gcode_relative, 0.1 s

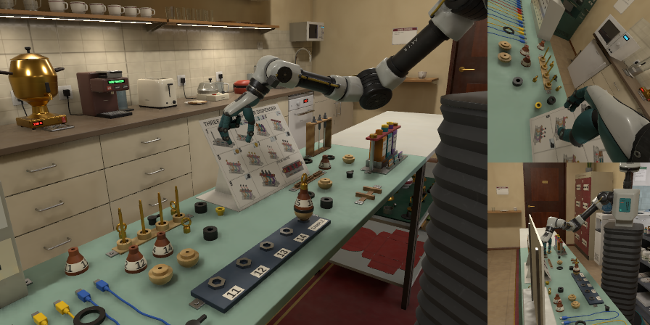R 503 -487 215, 0 0 -100, 99 -16 0, 40, tips 15 19 124, 24 74 125, 6 74 125, -10 40 66, -21 39 59. Base. Camera 819 502 459, -30 -91 -29, -94 33 -3

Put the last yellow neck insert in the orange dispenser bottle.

G91 G1 X0.0 Y0.0 Z0.0 A0.0 B0.0 C0.0 S40.8
M100 (base) 0.9 -0.6 1.0
